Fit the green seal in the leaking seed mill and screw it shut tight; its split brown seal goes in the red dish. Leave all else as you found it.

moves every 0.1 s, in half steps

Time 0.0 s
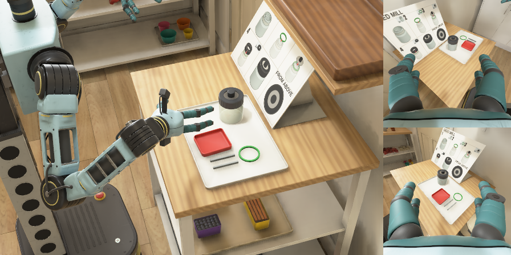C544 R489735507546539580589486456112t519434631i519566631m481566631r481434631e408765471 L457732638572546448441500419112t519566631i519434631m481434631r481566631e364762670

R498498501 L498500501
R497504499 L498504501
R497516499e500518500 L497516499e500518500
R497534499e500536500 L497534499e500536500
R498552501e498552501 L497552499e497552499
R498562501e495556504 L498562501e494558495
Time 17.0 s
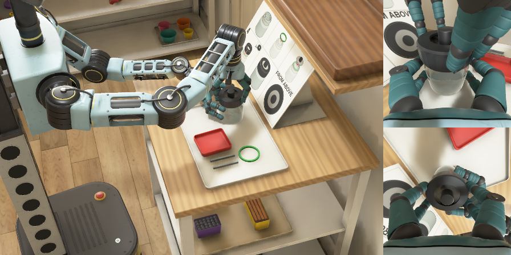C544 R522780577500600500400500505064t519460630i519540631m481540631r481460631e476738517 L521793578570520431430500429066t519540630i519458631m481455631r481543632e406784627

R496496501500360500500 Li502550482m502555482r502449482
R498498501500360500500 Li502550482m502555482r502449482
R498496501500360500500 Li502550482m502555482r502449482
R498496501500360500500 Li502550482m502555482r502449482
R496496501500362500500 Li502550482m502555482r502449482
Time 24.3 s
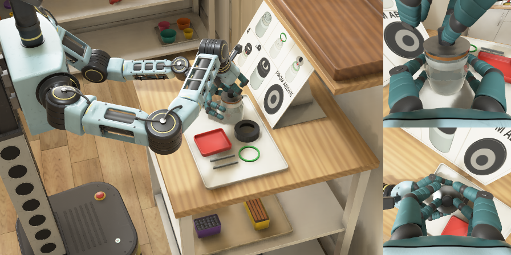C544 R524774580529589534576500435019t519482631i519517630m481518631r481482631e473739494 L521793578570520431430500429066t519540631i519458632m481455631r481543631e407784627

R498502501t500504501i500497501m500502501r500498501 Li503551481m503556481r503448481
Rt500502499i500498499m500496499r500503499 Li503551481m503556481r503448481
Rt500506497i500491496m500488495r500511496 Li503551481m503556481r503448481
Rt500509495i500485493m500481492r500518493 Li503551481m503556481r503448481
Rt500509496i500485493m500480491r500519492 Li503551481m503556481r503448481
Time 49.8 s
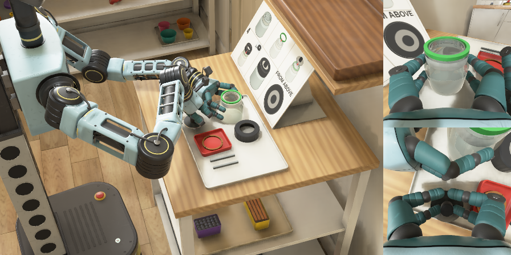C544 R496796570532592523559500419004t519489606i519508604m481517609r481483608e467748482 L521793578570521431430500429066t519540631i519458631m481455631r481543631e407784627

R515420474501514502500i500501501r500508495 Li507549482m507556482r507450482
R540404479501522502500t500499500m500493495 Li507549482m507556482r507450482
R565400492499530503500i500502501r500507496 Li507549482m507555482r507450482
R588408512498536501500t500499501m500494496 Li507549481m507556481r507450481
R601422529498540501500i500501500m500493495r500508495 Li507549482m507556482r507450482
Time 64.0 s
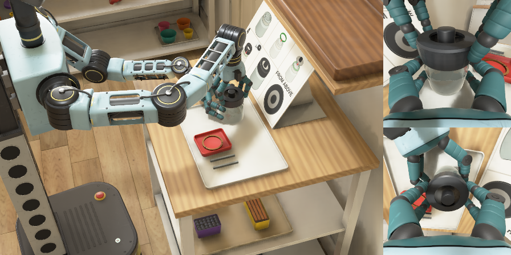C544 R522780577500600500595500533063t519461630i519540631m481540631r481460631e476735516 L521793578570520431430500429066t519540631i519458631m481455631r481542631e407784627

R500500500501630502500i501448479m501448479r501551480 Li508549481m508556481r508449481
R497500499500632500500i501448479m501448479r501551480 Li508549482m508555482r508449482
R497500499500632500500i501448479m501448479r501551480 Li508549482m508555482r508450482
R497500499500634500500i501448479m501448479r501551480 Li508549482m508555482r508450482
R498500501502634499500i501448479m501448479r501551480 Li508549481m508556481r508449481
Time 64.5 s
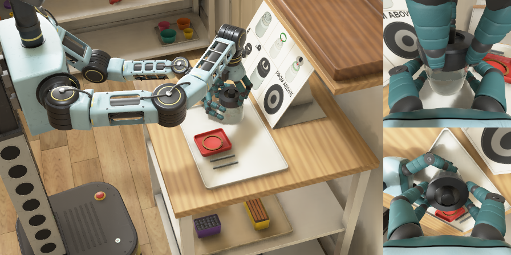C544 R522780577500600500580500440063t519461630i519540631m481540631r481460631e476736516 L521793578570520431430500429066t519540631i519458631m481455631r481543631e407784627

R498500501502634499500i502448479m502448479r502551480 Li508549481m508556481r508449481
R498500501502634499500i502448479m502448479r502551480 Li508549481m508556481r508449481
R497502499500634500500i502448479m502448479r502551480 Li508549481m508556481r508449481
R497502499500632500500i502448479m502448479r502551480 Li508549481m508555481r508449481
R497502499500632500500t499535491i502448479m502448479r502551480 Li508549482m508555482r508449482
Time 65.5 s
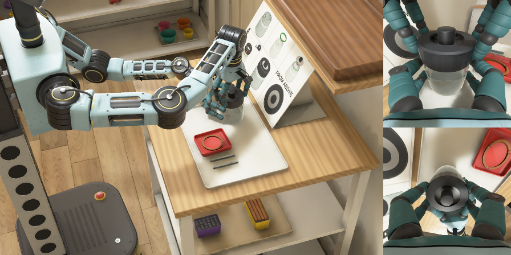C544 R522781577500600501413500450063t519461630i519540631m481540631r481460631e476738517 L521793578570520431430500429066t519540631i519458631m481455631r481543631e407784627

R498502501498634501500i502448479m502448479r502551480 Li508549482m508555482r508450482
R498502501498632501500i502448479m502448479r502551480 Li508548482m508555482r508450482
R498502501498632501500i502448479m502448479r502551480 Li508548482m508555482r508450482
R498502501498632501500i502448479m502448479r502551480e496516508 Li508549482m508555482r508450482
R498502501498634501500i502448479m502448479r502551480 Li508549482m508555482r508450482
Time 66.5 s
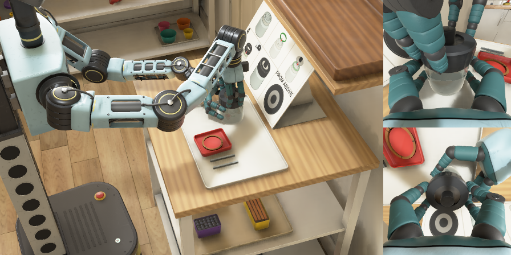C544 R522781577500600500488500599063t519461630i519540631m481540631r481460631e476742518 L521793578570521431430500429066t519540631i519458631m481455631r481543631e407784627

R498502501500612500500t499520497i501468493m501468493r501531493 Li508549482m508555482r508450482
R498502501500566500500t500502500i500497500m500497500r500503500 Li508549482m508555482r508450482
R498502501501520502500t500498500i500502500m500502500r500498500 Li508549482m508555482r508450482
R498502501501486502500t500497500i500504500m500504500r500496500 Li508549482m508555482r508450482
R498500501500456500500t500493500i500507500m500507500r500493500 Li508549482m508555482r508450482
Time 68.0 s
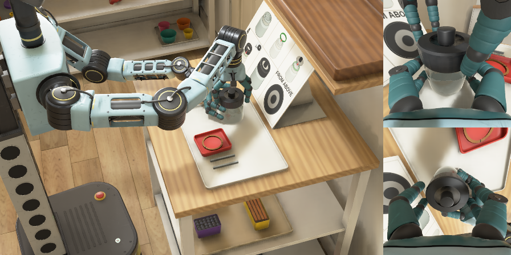C544 R522781577500600500401500489080t519452631i519548631m481548631r481452631e476739517 L521793578570520431430500429066t519540631i519458631m481455631r481543631e407785627

R498500501500360500500 Li508549482m508555482r508450482
R498498501500360500500 Li508549482m508555482r508450482
R496498501502360499500 Li508549482m508555482r508450482
R496498501502360499500 Li508549482m508555482r508449482
R498500501502360499500 Li508549482m508555482r508449482
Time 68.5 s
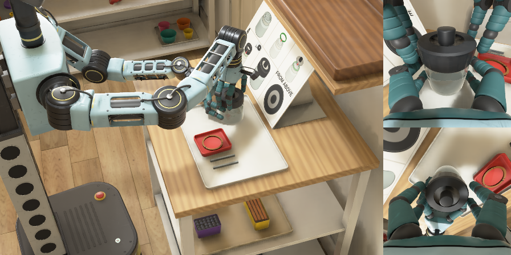C544 R522781577499600500459500409080t519452631i519548631m481548631r481452631e476738516 L521793578570520431430500429066t519540631i519458631m481455631r481543631e407785627

R498498501499360498500 Li508549481m508555481r508449481
R498498501501360497500 Li508549481m508555481r508449481
R498498501502360499500 Li508549482m508555482r508449482
R498500501500360500500 Li508548482m508555482r508450482
R498498501500360500500 Li508548482m508555482r508450482
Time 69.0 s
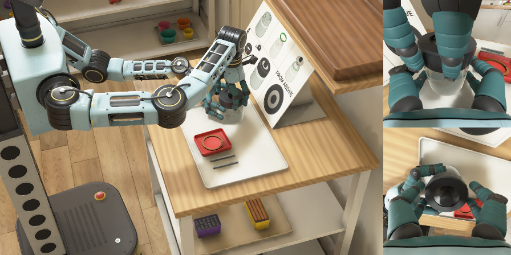C544 R522781577500600500558500418080t519452631i519548631m481548631r481452631e476737516 L521793578570521431430500429066t519540631i519458631m481455631r481543631e407785627

R496498501500360500500 Li508549482m508555482r508450482
R498498501500380500500 Li508549482m508555482r508450482
R498500501500424500500 Li508548482m508555482r508450482
R498498501 Li508549482m508555482r508449482
Li508549482m508555482r508449482
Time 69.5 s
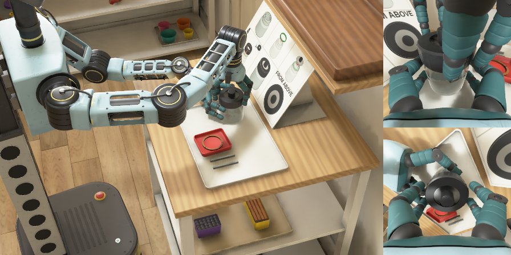C544 R522781577500600500595500470080t519452631i519548631m481548631r481452631e476736516 L521793578570520431430500429066t519540631i519458631m481455631r481543631e407785627

Rt499510500i500489500m500490500r500510500 Li508549482m508555482r508449482
Rt499511500i500488500m500488500r500512500 Li508549481m508555481r508449481
Rt500511500i500488500m500489500r500511500 Li508549481m509555481r508449481
Rt500504500i500493500r500507500 Li508549481m509555481r509449481
Rt500518497i500471495m500472495r500528495 Li508549482m509555482r509450482
Rt500532492i500452484m500453484r500547484 Li508548482m509555482r509450482
Rt500536490i500447479m500447479r500553479 Li508548482m509555482r509450482
Li508549482m509555482r509450482
Ri500447479 Li508549482m509555482r509450482
Li508549482m509555482r509450482
Li508549482m509555482r509449482
Li508549482m509555482r509449482
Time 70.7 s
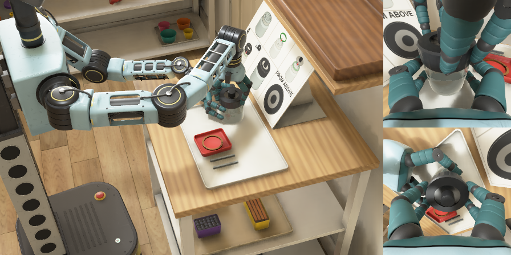C544 R522781577500600500595500469064t519461631i519540631m481540631r481460631e476736516 L521793578570520431430500429066t519540631i519458631m481455631r481543631e407784627

R498498501502518499500 Li508549482m509555482r509449482
R498498501500558500500 Li508549481m509555481r509449481
R498498501500596500500 Li508549481m509555481r509449481
R498498501500620500500 Li508549482m509555482r509449482
R498500501500628500500 Li508548482m509555482r509450482
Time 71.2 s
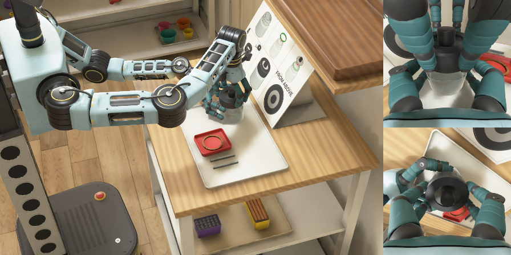C544 R522781577500600500566500425064t519461631i519540631m481540631r481460631e476736516 L521793578570520431430500429066t519540631i519458631m481455631r481543631e407784627

R497500499500628500500 Li508548482m509555482r509450482
R497498499500628500500 Li508549482m509555482r509450482
R498498501500628500500 Li508549482m509555482r509450482
R498498501500630500500 Li508548482m509555482r509450482
R498498501500630500500e497514505 Li508549481m509555481r509449481
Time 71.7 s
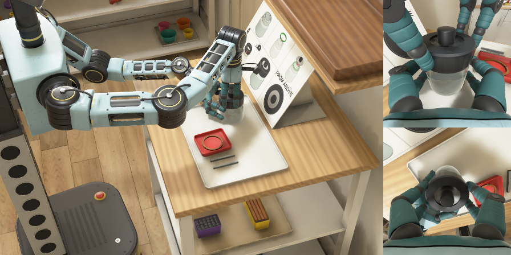C544 R522782577500600500477500403064t519461631i519540631m481540631r481460631e476737516 L521793578570520431430500429066t519540631i519458631m481455631r481543631e407784627

R497498499500628500500 Li508549481m509555481r509449481
R497498499500628500500 Li508549482m509555482r509450482
R497498499498628501500 Li508548482m509555482r509450482
R497498499498628501500 Li508548482m509555482r509450482
R497498499498628501500 Li508549482m509555482r509449482
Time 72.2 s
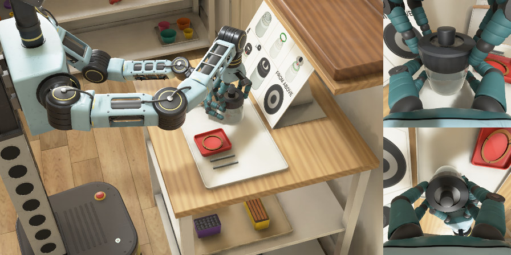C544 R522782577500600500407500462064t519461631i519540631m481540631r481460631e476739517 L521793578570520431430500429066t519540631i519458631m481455631r481543631e407785627

R497498499500628500500 Li508549482m509555482r509449482
R497498499500628500500 Li508549481m509555481r509449481
R497498499500628500500 Li508549481m509556481r509449481
R498498501499628503500 Lt498466492i508549481m509556481r509449481
R498498501499630503500 Li508549481m509555481r509449481
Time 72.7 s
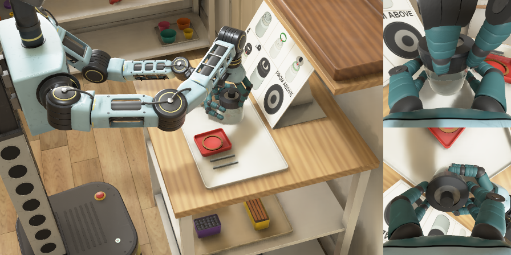C544 R522782577500600500415500553064t519461631i519541631m481540631r481461631e476741517 L521793578570520431430500429066t518540631i519458631m481455631r481542631e407785627

R498498501501616502500 Lt499467492i508549481m509555481r509449481
R496498499500588500500 Li508549482m509556482r509450482
R496498499500560500500 Li508549481m509556481r509450481
R498498501500544500500 Li508549481m509556481r509449481
R498498501501540502500 Li508549481m509556481r509449481
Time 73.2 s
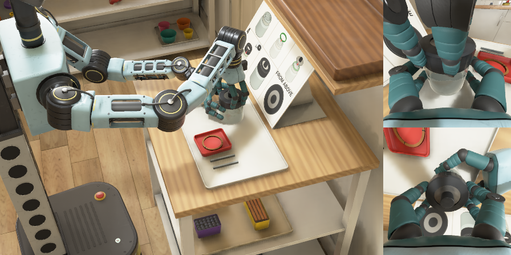C544 R522782577500600500457500590064t519461631i519540631m481540631r481461631e476742517 L521793578569520431430500429066t519540631i519458631m481455631r481542631e407784627

R498498501501538502500 Li508549481m509556481r509449481
R498498501500538500500 Li508549481m509556481r509449481
R496498501500538500500 Li508549481m509555481r509449481
R496498501500540500500 Li508549482m509555482r509450482
R498498501501542502500 Lt499467493i508549482m509555482r509450482
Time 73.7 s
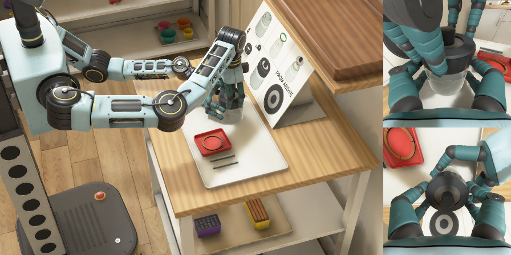C544 R522782577500600500482500598064t519461631i519540631m481540631r481461631e476742517 L521793578569521430429500430066t519540631i519458631m481455631r481542631e407784627

R498498501500538500500i501447479m501448480r501551480 Li508548482m509555482r509450482
R498498501500532500500i501447479m501448480r501551480 Li508548482m509555482r509450482
R498498501500492500500i501448479m501448479r501551480 L498498501500500500500t499468493i508548482m509555482r509451482
L498498501500498500500i508548482m509555482r509451482
Ri501447479m501448480r501551480 Li508548482m509555482r509451482
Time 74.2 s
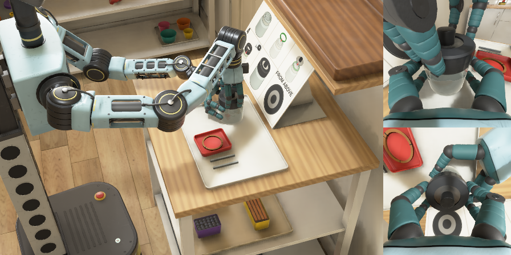C544 R522782577500600500486500599064t520461631i519541631m481540631r481460631e476742518 L521793578567521429428499431066t519540631i519458631m481454631r481542631e408783627

Ri501447479m501448480r501551480 Li508548483m509554483r509451483
Ri501447479m501448480r501551480 Li508548483m509554483r509451483
R496498501500498500500t499521496i501465492m501466492r501533492 Lt499480498i505531494m506535495r506468494
R496498501500490500500t500504500i500494500m500494500r500506500 Lt500497500i501505500m501506500r501494500
R496498501500486500500t500498500i500502500m500502500r500498500 Lt500502500i500498500m500498500r500502500
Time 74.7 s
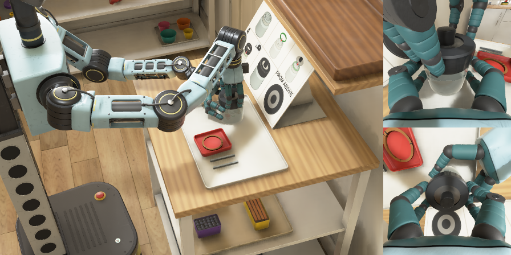C544 R522782577500600500484500599066t520459631i519542631m481541631r481459631e476742518 L521793578568521430429500430069t519541631i519456631m481453631r481543631e407784627

R498498501500488500500t500497500i500504500m500504500r500497500 Lt500503500i500497500m500497500r500503500
R497494499t500499500i500501500m500501500r500499500 L495498504t500501500i500499500m500499500r500501500
R497482499t500497500i500502500m500503500r500498500 L485496511t500503500i500498500m500497500r500503500
R496466499t500489500i500509500m500509500r500491500 L476492522t500515500i500487500m500488500r500512500
R494448500501500497500t499491500i500510500m500510500 L463488535t500516500i500484500r500513500
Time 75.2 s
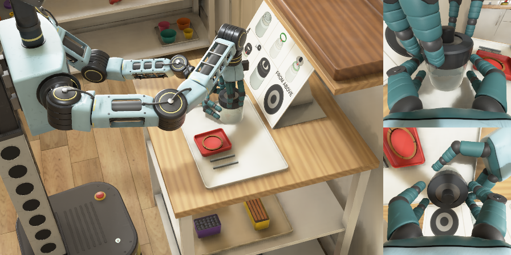C544 R522779577500600500480500598082t520451631i519549631m481548631r481453631e476741518 L519793580568521430429500430088t519552631i519448631m481445631r481552631e405785629

R489434497505500490500t499493500r500492500 L453482544t500510500i500490500m500494500
R481424491511500480500t499493500i500508500m500508500r500491500 L445480553r500504500
R470422484516500470500 L439474559i500501500
R462426480519500467500 L436470562e448522541
R460438479519500467500 L437470561
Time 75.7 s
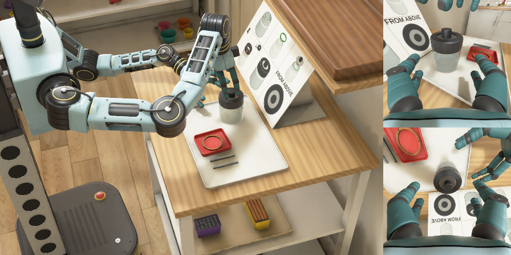C544 R518763574518598510479494598100t519442631i519558631m481558631r481442631e476738508 L507788592569521430429500430100t519558631i519442631m481442631r481558631e395791638

R463452482518500469500 L449474552
R470466484515500474500 L463480537
R480478489511500480500 L476486524
R487486493507498487500 L484492516
hold
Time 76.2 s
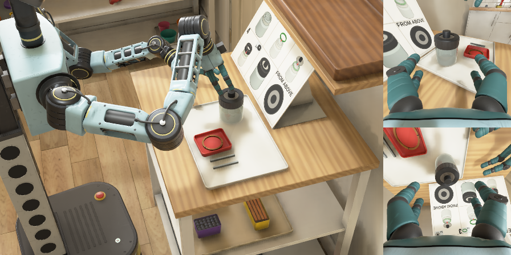C544 R513757572534592518478489597100t519442631i519559631m481558631r481442631e474739496 L500785598568521430429500430100t519558631i519442631m481442631r481558631e389793643

hold
R498500501500500500500
hold
hold
hold
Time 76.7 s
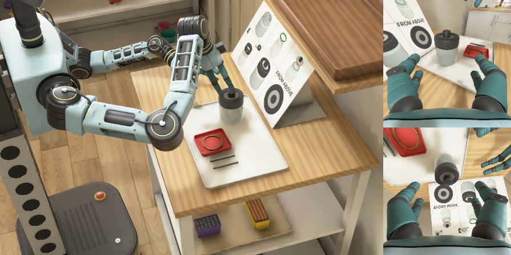C544 R513757572534592519477489597100t519442631i519559631m481558631r481442631e474739496 L500785599568521430429500430100t519558631i519442631m481442631r481558631e389793643

hold
hold
hold
hold
hold
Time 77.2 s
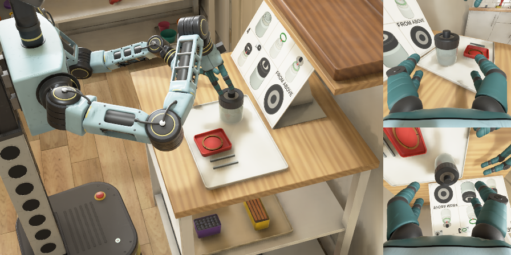C544 R513757572534592519477489597100t519442631i519559631m481558631r481442631e474739496 L500785599568521430428500430100t519558631i519442631m481442631r481558631e389793643

done
